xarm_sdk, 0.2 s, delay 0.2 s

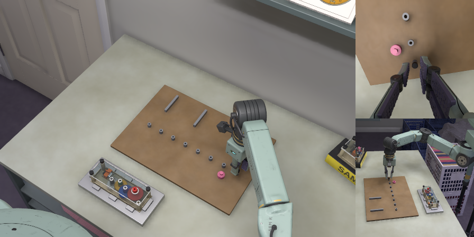R 763 24 53, 0 0 -100, 100 -4 0, 20. Base. Camera 148 -277 1148, 46 40 -80, 66 -75 1
arm.set_servo_cartesian([763.3, 24.2, 53.0, 179.8, 0.2, 87.8])
arm.set_gripper_position(144)
base.move(0.0, 0.0, 0.0)

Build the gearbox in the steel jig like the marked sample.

arm.set_servo_cartesian([763.4, 24.0, 43.7, 179.8, 0.2, 87.8])
base.move(-0.2, 0.0, 0.0)
